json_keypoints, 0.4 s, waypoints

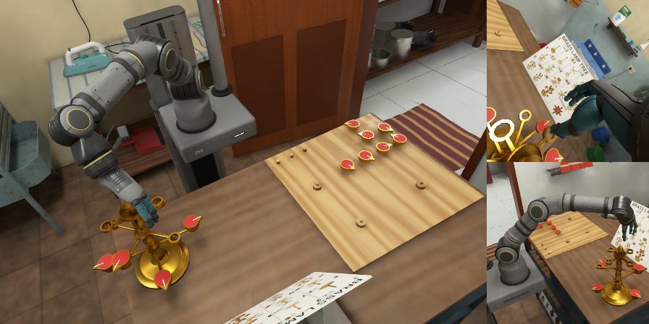R 540 -252 306, 0 0 -100, 94 34 0, 49, tips 12 8 105, 18 70 106, 3 70 105. Base. Camera 1013 -186 830, -66 24 -71, 44 89 -12
{"arm": {"points": [539.8, -251.4, 426.3, 507.4, -263.5, 306.3, 572.6, -240.3, 306.3], "thumb": [12.2, 8.4, 104.8], "index": [18.0, 70.3, 105.6], "middle": [3.1, 70.1, 105.4]}, "base": [0.0, 0.0, 0.000]}

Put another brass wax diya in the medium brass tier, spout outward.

{"arm": {"points": [534.5, -88.0, 366.7, 501.4, -99.9, 246.7, 567.4, -76.3, 246.7], "thumb": [12.3, 8.5, 104.9], "index": [18.0, 70.5, 105.6], "middle": [3.2, 70.7, 105.4]}, "base": [0.0, -0.2, 0.000]}
